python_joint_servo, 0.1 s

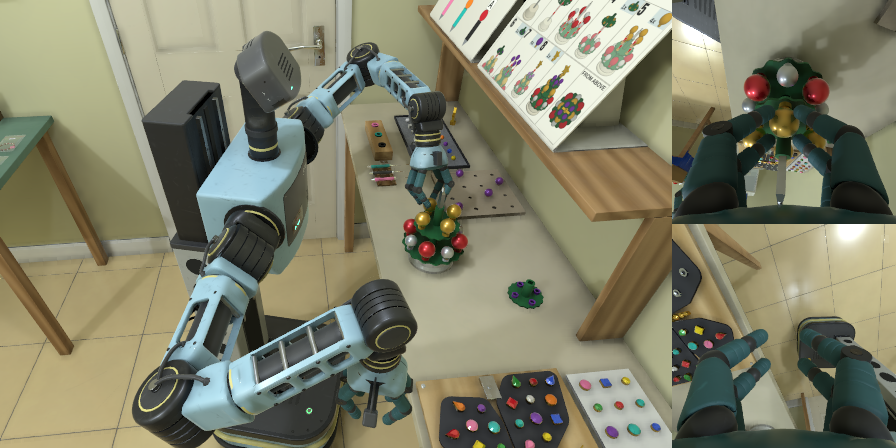R joints 139 96 -113 118 -81 116 26, 337 -421 937, 0 0 -100, -100 2 0, 32, tips 19 -24 131, 19 24 131, -19 23 131, -19 -24 131. L joints 128 58 -111 123 -65 66 91, 416 119 936, 16 -37 -92, 87 50 -5, 18, tips 19 17 130, 19 -17 130, -19 -17 131, -19 18 131. Torso joints 544. Base. Camera 340 -765 1601, -13 74 -65, 99 17 0
right.servo_j([2.432, 1.671, -1.964, 2.062, -1.414, 2.018, 0.458])
right.gripper.move(0.032)
right.move_thumb(0.019, -0.024, 0.131)
right.move_index(0.019, 0.024, 0.131)
right.move_middle(-0.019, 0.023, 0.131)
right.move_ring(-0.019, -0.024, 0.131)
left.servo_j([2.234, 1.008, -1.933, 2.140, -1.134, 1.159, 1.590])
left.gripper.move(0.018)
left.move_thumb(0.019, 0.017, 0.130)
left.move_index(0.019, -0.017, 0.130)
left.move_middle(-0.019, -0.017, 0.131)
left.move_ring(-0.019, 0.018, 0.131)
torso.move(0.544)
base.move(0.000, 0.000, 0.000)

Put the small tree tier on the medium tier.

right.servo_j([2.431, 1.671, -1.964, 2.062, -1.414, 2.018, 0.458])
right.gripper.move(0.031)
right.move_thumb(0.018, -0.023, 0.131)
right.move_ring(-0.019, -0.023, 0.131)
left.servo_j([2.258, 0.999, -1.900, 2.022, -1.056, 1.240, 1.462])
left.gripper.move(0.021)
left.move_thumb(0.019, 0.019, 0.130)
left.move_index(0.019, -0.019, 0.130)
left.move_middle(-0.019, -0.019, 0.131)
left.move_ring(-0.019, 0.020, 0.131)
